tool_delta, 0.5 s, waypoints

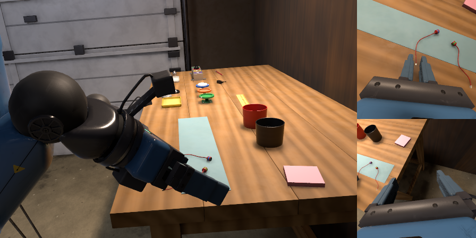R 7 226 384, 67 64 38, 50 0 -87, 94. L -61 359 741, 71 68 16, 21 0 -98, 18. Camera 377, -3 33 94, 100 8 0

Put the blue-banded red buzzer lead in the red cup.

R500500500 L499500501500500500482
